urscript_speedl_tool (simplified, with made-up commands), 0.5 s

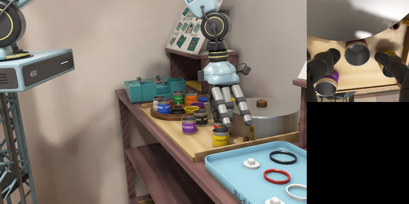R 187 331 989, 2 100 -7, 17 -7 -98, 59, tips 0 -43 176, 30 124 157, 0 40 178, -30 125 157. Camera 402, -2 26 97, 100 7 0

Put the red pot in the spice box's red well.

speedl(in_tool([0.000, -0.003, 0.017, 0.00, 0.00, 0.00]), a=5)
rq_move(184)
set_thumb([0.000, 0.012, 0.000])
set_index([0.000, 0.000, 0.000])
set_middle([0.000, -0.012, 0.000])
set_ring([0.000, 0.000, 0.000])
